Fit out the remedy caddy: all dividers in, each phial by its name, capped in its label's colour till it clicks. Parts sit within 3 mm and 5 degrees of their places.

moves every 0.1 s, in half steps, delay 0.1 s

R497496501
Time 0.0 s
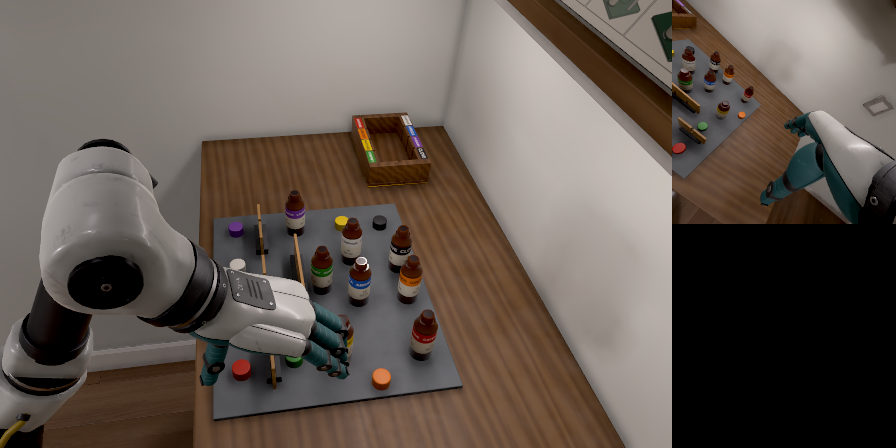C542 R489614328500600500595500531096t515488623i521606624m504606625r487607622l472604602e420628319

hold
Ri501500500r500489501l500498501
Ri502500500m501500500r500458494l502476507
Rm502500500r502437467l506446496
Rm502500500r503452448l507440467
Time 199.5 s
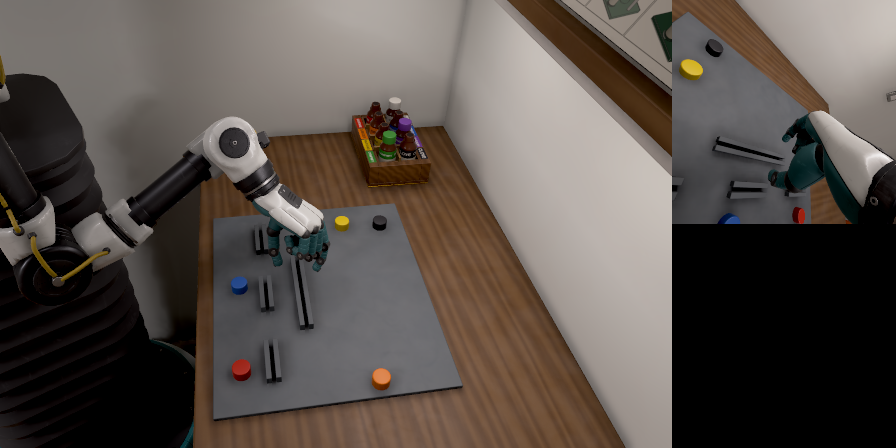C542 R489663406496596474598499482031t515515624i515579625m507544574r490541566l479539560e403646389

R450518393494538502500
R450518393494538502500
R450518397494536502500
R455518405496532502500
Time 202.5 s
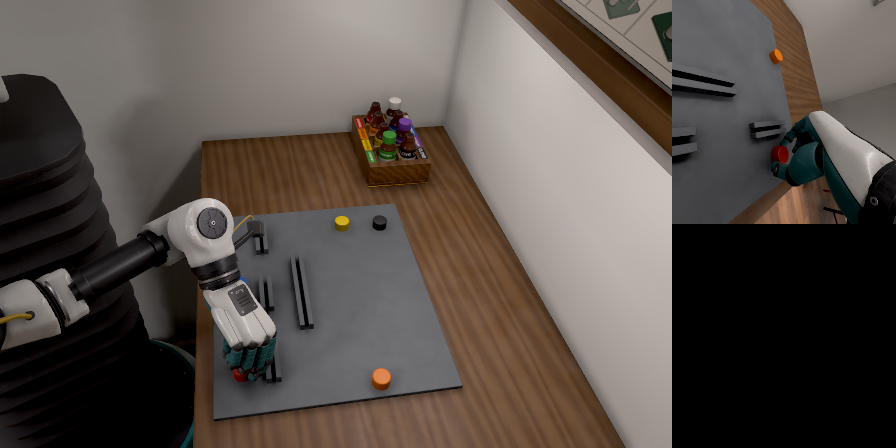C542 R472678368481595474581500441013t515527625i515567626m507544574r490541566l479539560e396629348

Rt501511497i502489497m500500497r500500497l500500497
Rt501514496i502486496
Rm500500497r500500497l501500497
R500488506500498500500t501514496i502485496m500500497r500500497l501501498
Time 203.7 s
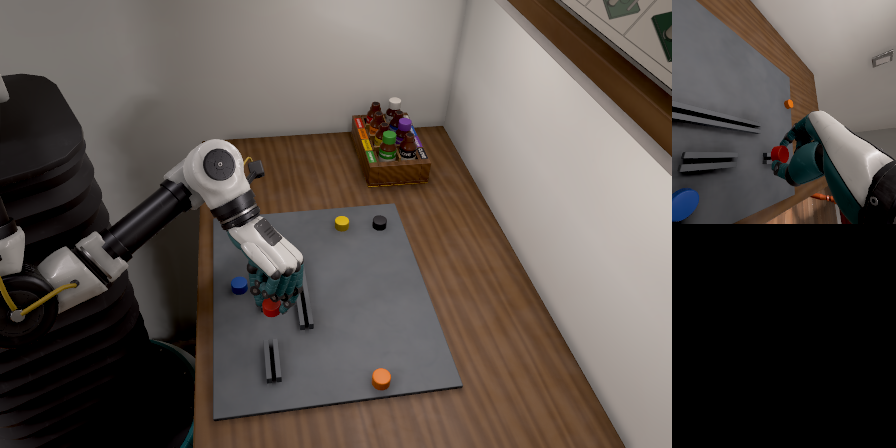C542 R483663390489595470595500468011t515529624i515566625m507544564r490542557l479540552e401640366

R549454599500462500500m500501499r500501499l500501499
R549452601500462500500
R547452597500464500500
R545454595500466500500
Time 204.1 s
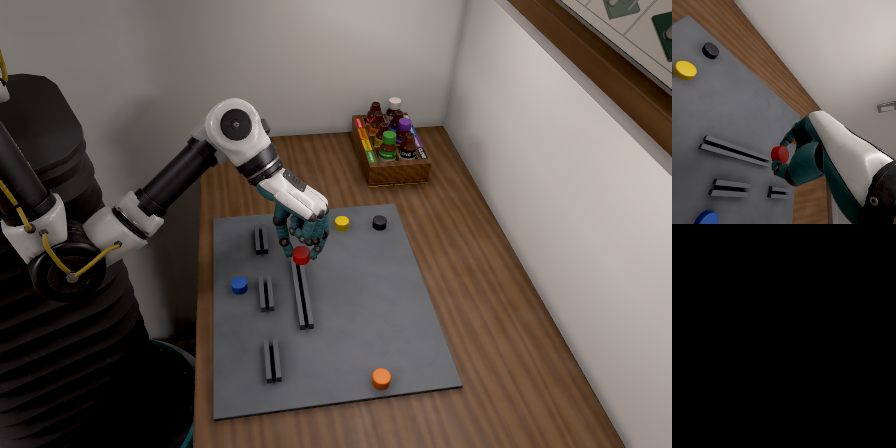C542 R493654409497595468600500493011t515529624i515566625m507545563r490542556l478541551e408645390

R543458589500468500500
R536464576502472500500
R526472554502478498500
R514482531502488498500
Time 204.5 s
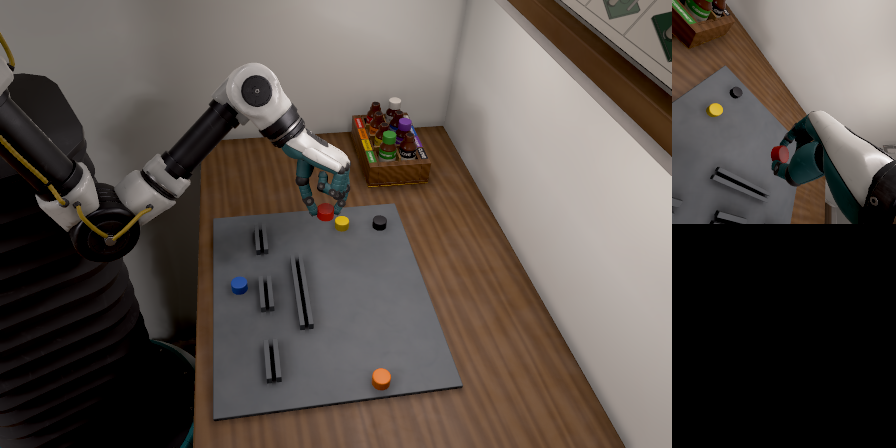C542 R501646425504595468599501513011t515529624i515566625m507545563r490542556l478541551e415643408

R505492514
hold
hold
hold
R496496502
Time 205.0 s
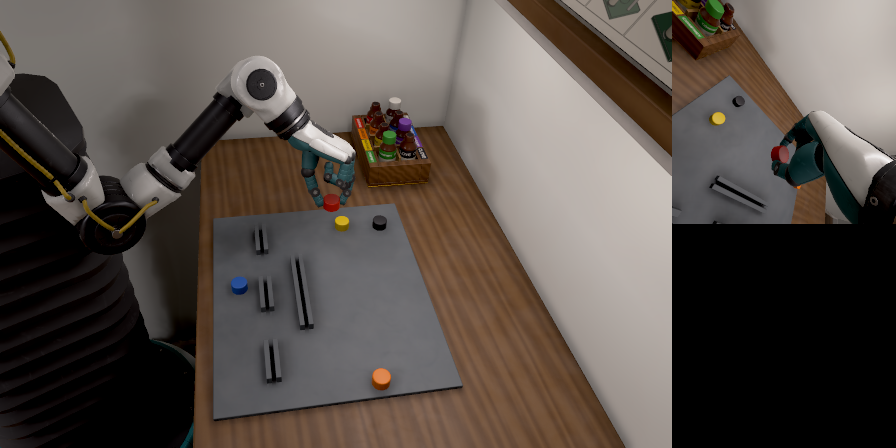C542 R503645428505595469599500517011t515529624i515566625m507545563r490542556l478541551e417642411

B500500505
B501500518
B501500537
B502500553
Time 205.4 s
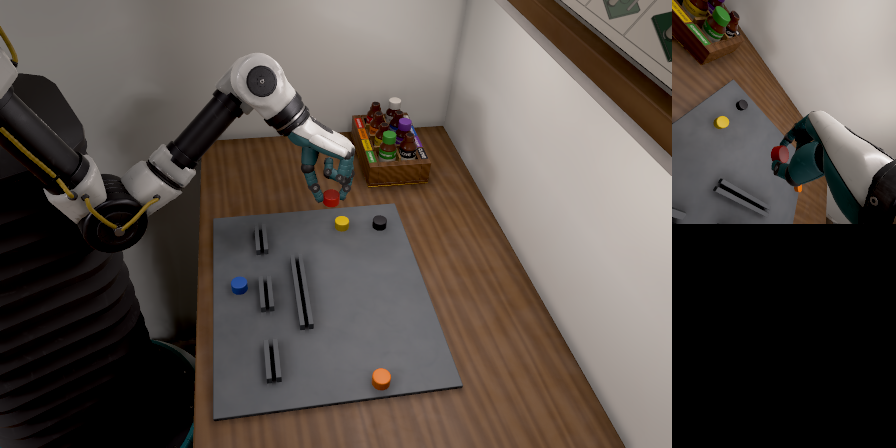C542 R503645432507595469598500520011t515529624i515566625m507545563r490542556l478541551e417642413

B502500562
B502500561
B501500551
B501500534
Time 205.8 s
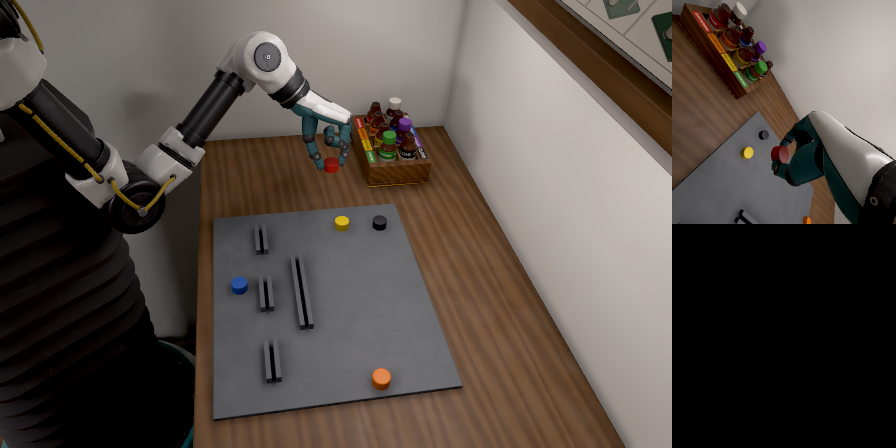C542 R502645457511595471593500536011t515529624i515566625m507545563r490542556l478541551e421642422

R496496497500498500500 B500500515
hold
hold
hold
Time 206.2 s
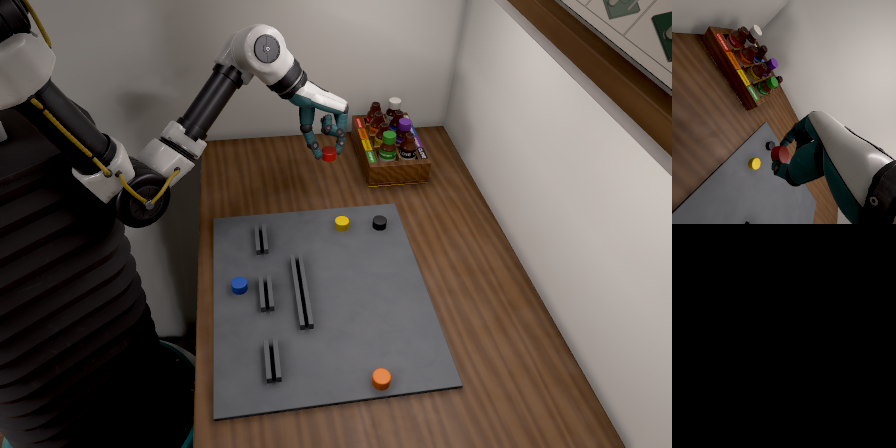C542 R501645463513595471591500541011t515529624i515566625m507545563r490542556l478541551e422642426

hold
hold
R505498519500494500500
R513500541500486500500
R523500567500478500500
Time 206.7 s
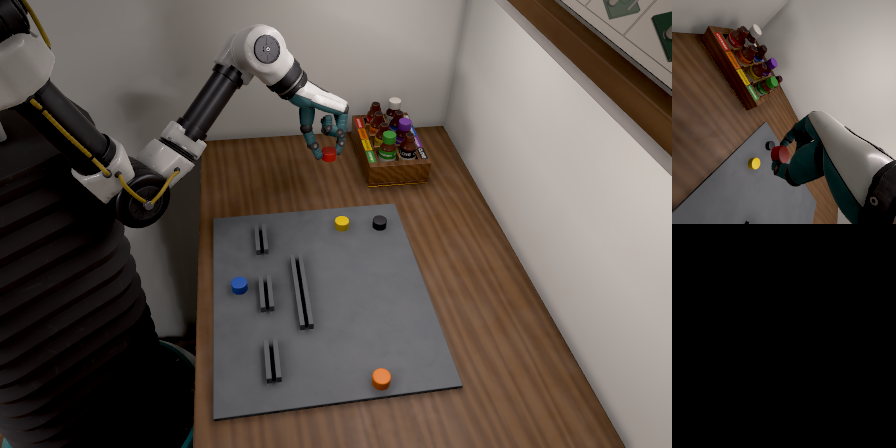C542 R502645463513595471591500541011t515529624i515566625m507545563r490542556l478541551e422642426

R528502584500472500500
R534502595500466500500
R536504599500464500500
R537502602502464498500
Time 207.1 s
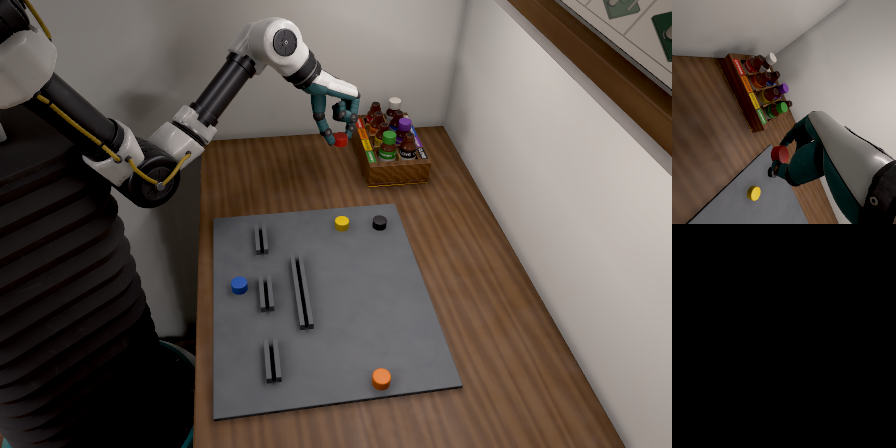C542 R508646479517595473582501557011t515529624i515566625m507545563r490542556l478541551e425638435

R537502602502464498500
R537502602502464500500
R537502604502464500500
R537502604502464498500
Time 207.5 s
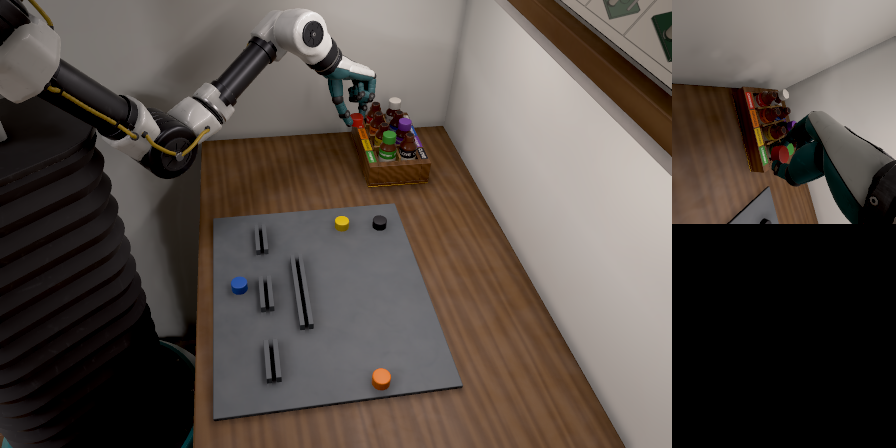C542 R516647499523595479566501575011t515529624i515566625m507545563r490542556l478541551e432630446

R538502600502464498500
R535502593502466498500
R533500583502470500500
R522500563500478500500
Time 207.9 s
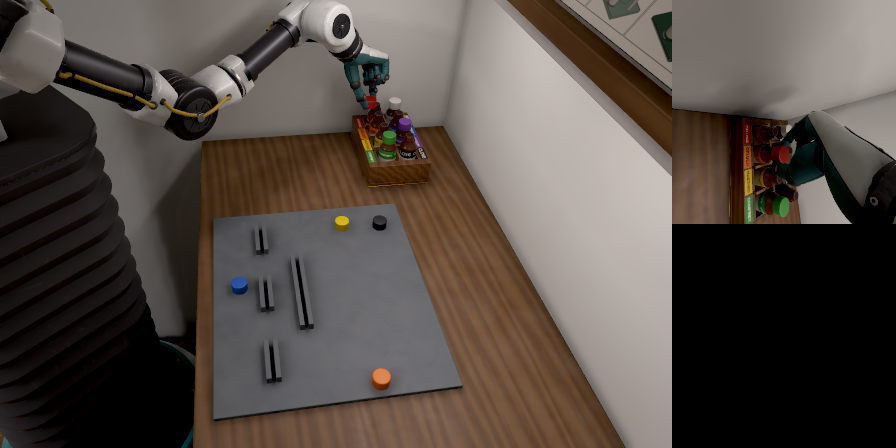C542 R524649519527595485547501589011t515529624i515566625m507545563r490542556l478541551e440617456

R515498541500484498500t500513496r500501500
R505498521
hold
R498496500502500500500
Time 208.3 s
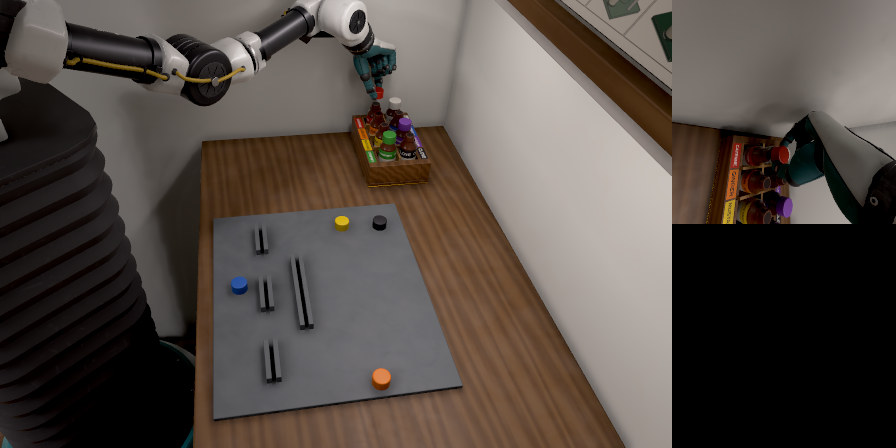C542 R527649529529595488536501593012t515529624i515566625m507545563r490543556l478541551e445606462

hold
hold
R496496499
hold
hold
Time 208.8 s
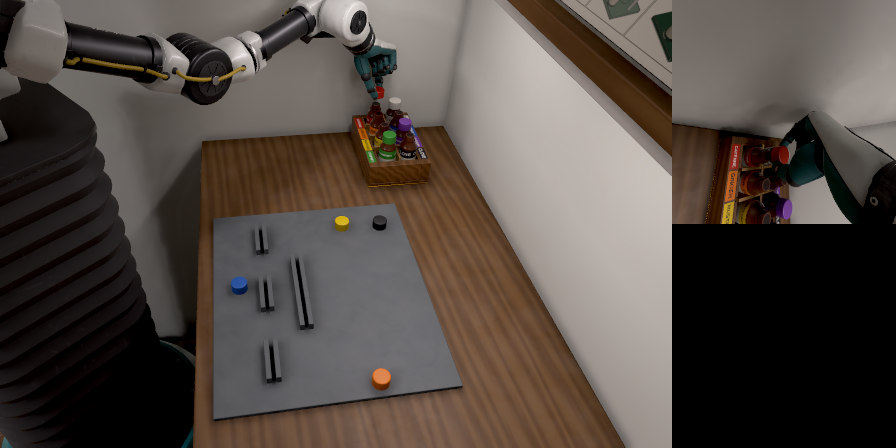C542 R528649529529595489536500593012t514529624i515566625m507545563r490543556l478541551e445606462

R494508499
R492520497
R492526497502500502500
R494518497
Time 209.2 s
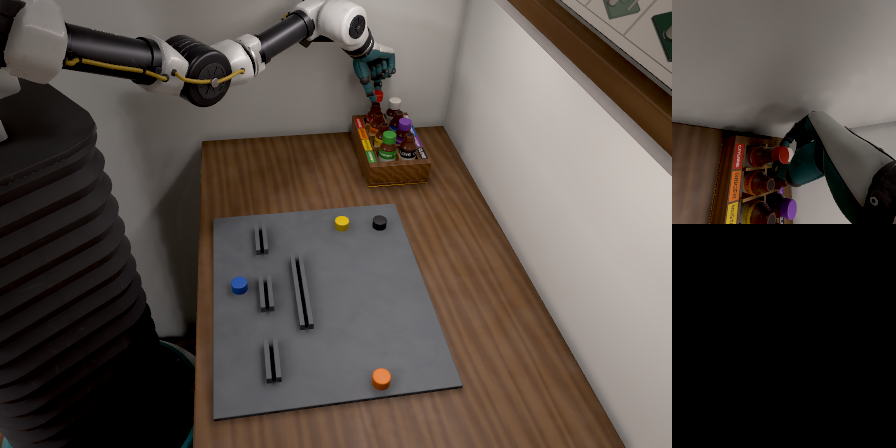C542 R527652528529595489536500593012t514529624i515566625m507545563r490543556l478541551e445607461

R496514497
R496512499
R496512499
R496510499
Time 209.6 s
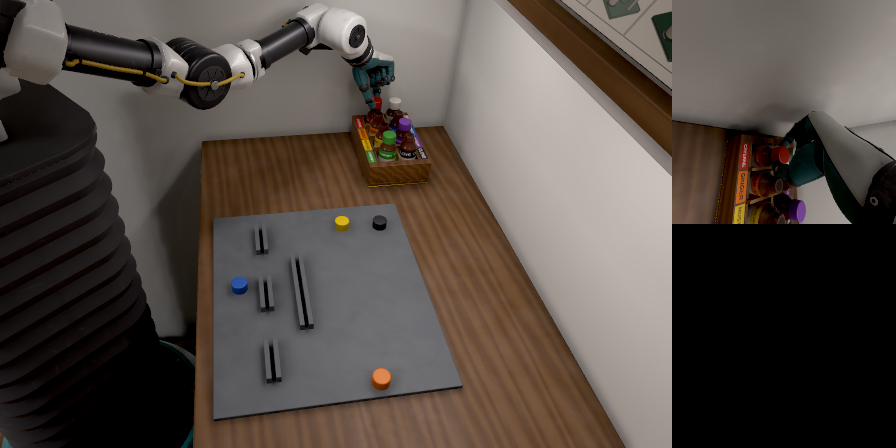C542 R527656528528596490536500593012t514529624i515566625m507545563r490543556l478541551e444607461

R496506499
hold
Rt503514496
hold
hold
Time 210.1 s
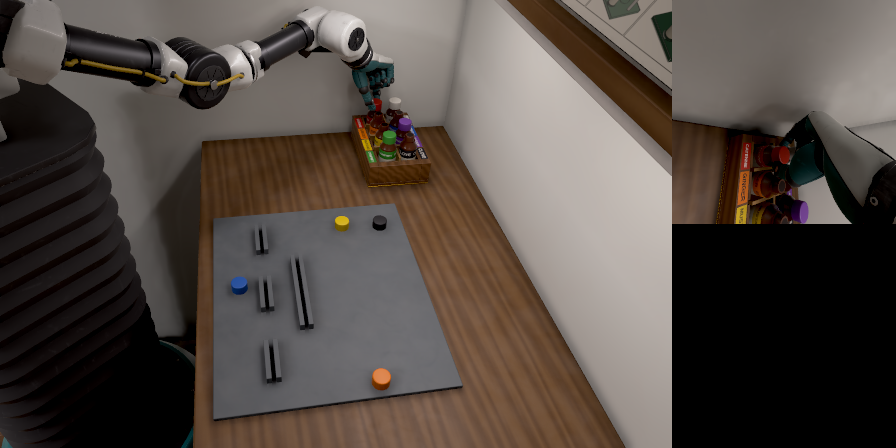C542 R527657528528595490536499593012t514528624i515565625m507545563r490543556l478541551e444607461

R496500499t501507498i501493498
R496498499t499500500i500499500
R496494499t499498500i500502500
R496488499t500496500i500504500
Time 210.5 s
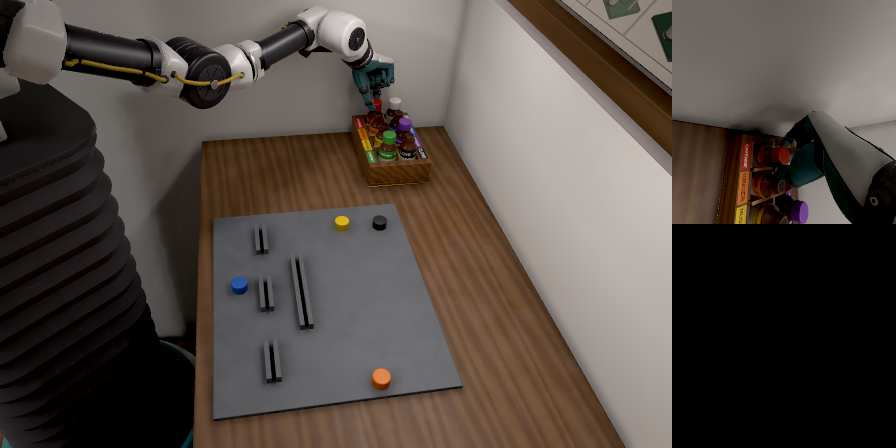C542 R527657528528595490536500593014t514527624i515566625m507545563r490543556l478541551e445607461

R496478499499500496500t500494500i500506500m500499503r500499502l500499501
R496468497t501495500m500499507r500500504l501498505
R493470483501500504500m500498507r500499504l501498505
R491476468506500515500t501499500m499500506l501498504
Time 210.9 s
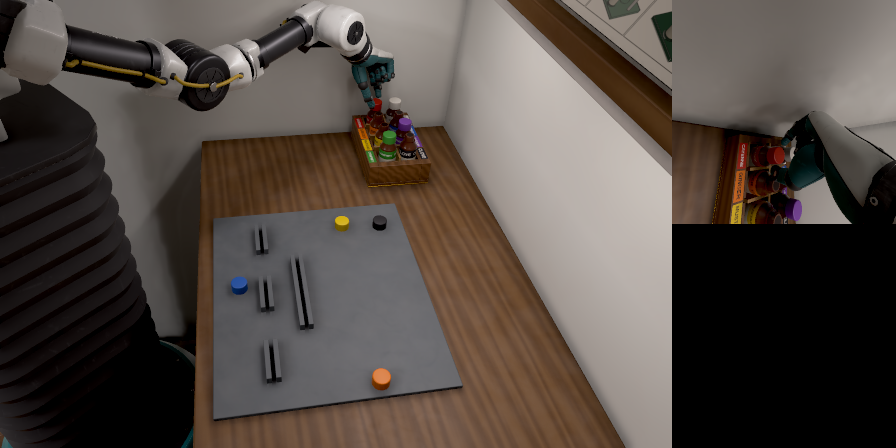C542 R527653528529595489536500593022t514521624i515572625m507544568r490543559l479540554e444608461

R492488462508500522500m499500504r500497504l500500504
R495496473508500522500m500501503r500498505
R496502485506500515500r500499503l500500503
R496506497r500500502
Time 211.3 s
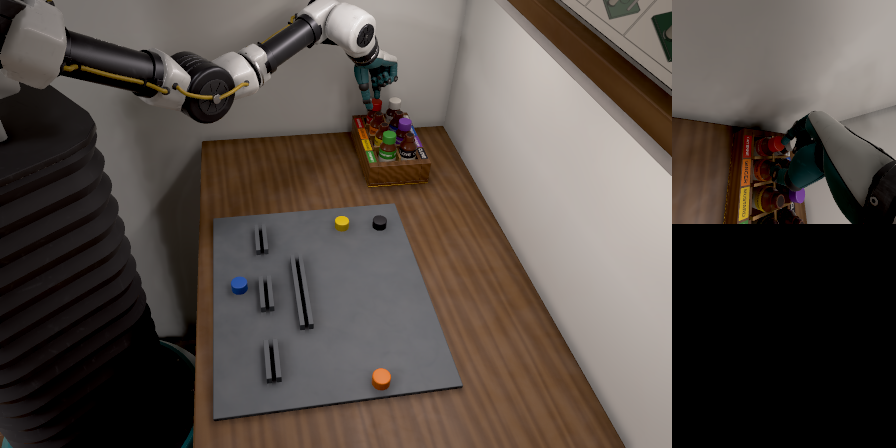C542 R525652522516598494536500593023t515521624i515573625m506544573r490540564l479539559e446611456

R496510501497500504500m500500501
R496516501493500503500
R496526499
R496532499493500503500
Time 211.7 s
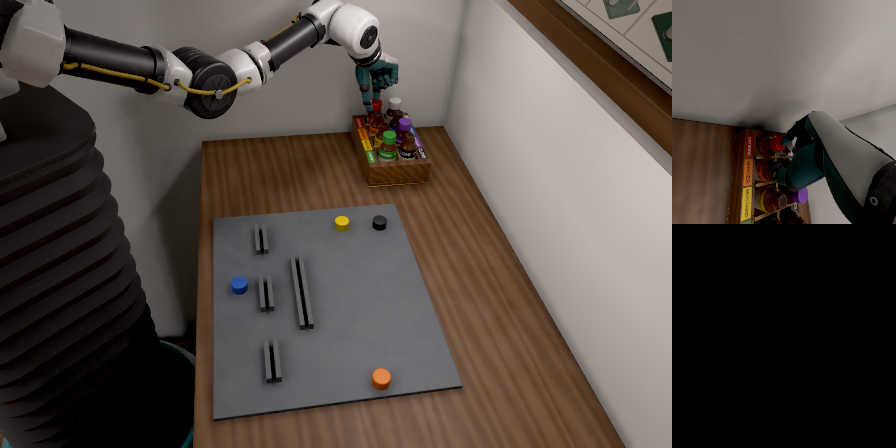C542 R526653522515599493536501593022t515521624i515571625m507544574r490540566l479539560e448609456

R494534497
hold
Ri500504502
Ri500505502
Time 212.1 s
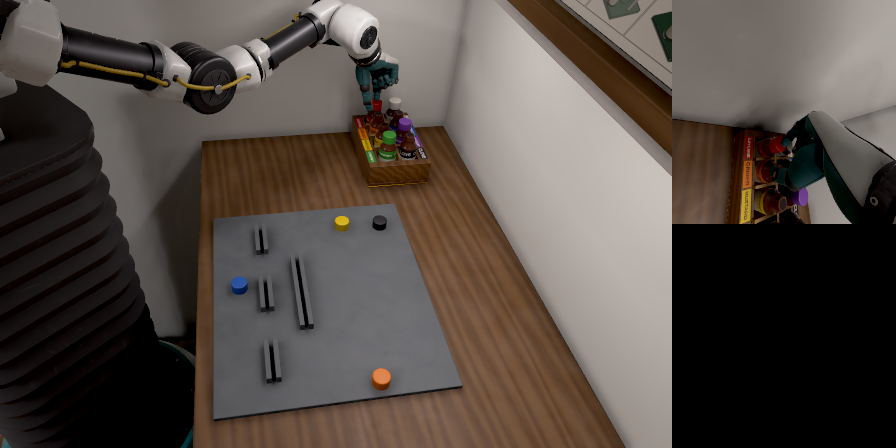C542 R526653523515599494536500593021t515521624i515570624m507544574r490540566l479539560e448608457

R493532493
R493536493491500505500i500506502
R495542493489500506500i501507502
R495544495
Ri501508502
